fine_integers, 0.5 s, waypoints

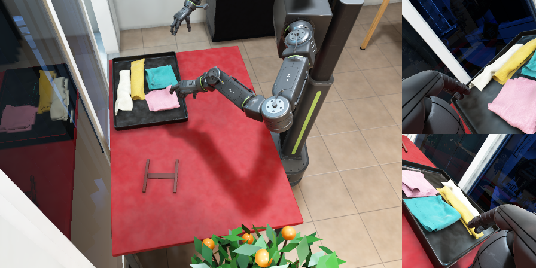R 546 -207 135, 7 28 -96, 74 63 24, 81, tips 12 -10 103, 20 88 105, 5 89 105, -9 34 56, -18 33 50. L 503 237 151, 25 -16 -96, -96 7 -26, 81, tips 13 9 104, 20 -87 105, 5 -89 105, -8 -34 55, -18 -33 50. Base. Camera 398 1180 1161, 2 -59 -81, -100 -4 1
54595,-20659,13480,-12597,-27832,-4460,8060,1220,-1016,10325,1992,8793,10473,513,8940,10530,-870,3360,5570,-1782,3282,5001,50256,23676,15115,-20446,22340,-4410,8060,1298,912,10356,1960,-8682,10502,522,-8897,10511,-823,-3370,5523,-1814,-3257,4999,0,0,0

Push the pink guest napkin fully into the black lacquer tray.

51963,-22290,15360,-14370,-27233,-4993,8060,1229,-1070,10358,2021,8920,10448,507,8965,10526,-874,3365,5586,-1747,3284,5000,47176,26585,16160,-20207,22417,-4672,8001,1318,1022,10308,2014,-8927,10393,508,-9004,10476,-823,-3371,5474,-1790,-3283,5053,-6,0,0
